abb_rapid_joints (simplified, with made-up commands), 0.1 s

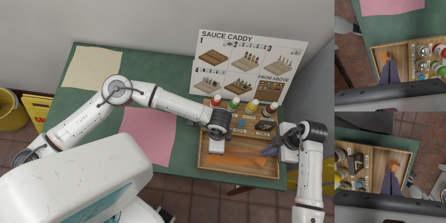R joints 88 45 -80 69 -86 99 -93, 545 -317 923, -8 12 -99, -89 -46 1, 2. L joints 103 -10 -101 66 -74 75 11, 459 -149 923, 6 -13 -99, 90 45 -1, 2. Torso joints 320. Base. Camera 144 -129 1838, 33 21 -92, 57 -82 1
T_ROB_R: MoveAbsJ [88.3,45.1,-80.3,68.7,-86.1,98.7,-92.7], v10, fine, tool0;
T_ROB_R: g_MoveTo 2.0;
T_ROB_L: MoveAbsJ [103.0,-10.1,-101.0,66.4,-74.0,75.1,10.9], v10, fine, tool0;
T_ROB_L: g_MoveTo 1.9;
Set_torso [320.4];
Set_base [0.0,0.0,0.0];

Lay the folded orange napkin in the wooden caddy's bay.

T_ROB_R: MoveAbsJ [87.3,43.2,-80.6,66.1,-86.9,97.3,-93.6], v150, fine, tool0;
T_ROB_R: g_MoveTo 3.3;
T_ROB_L: MoveAbsJ [101.6,-9.8,-101.9,65.3,-74.7,74.3,9.6], v150, fine, tool0;
T_ROB_L: g_MoveTo 2.6;
Set_base [-0.1,0.0,0.0];
